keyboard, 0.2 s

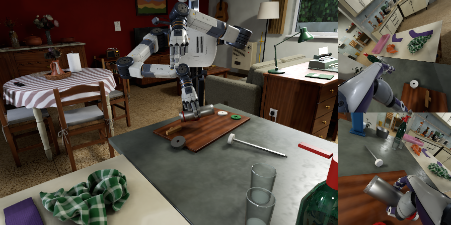R 122 435 1059, 23 97 0, 0 0 -100, 46, tips 14 17 124, 23 78 125, 7 78 125, -10 42 56, -22 42 51. L 20 169 964, 0 100 0, 8 0 100, 96, tips 15 12 123, 24 -105 124, 6 -106 125, -10 -40 66, -21 -39 60. Base. Camera 519, -1 37 93, 100 4 0

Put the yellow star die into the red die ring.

R> a22 r19 w2 q1 l12 x15
